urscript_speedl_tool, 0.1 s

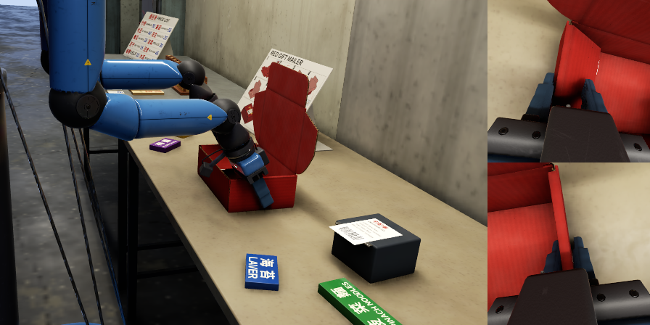R 85 476 1141, 47 87 12, 37 -7 -93, 16. L -1 430 1359, 51 86 9, 36 -12 -92, 41. Base. Camera 503, 3 32 95, 100 -8 0

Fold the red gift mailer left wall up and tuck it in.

speedl(in_tool([0.000, 0.000, 0.000, 0.00, 0.00, 0.00]), a=5) # right
rq_move(222) # right
speedl(in_tool([-0.043, -0.006, 0.083, 0.33, -0.08, 0.18]), a=5) # left
rq_move(145) # left
set_base([0.000, 0.000, 0.00])
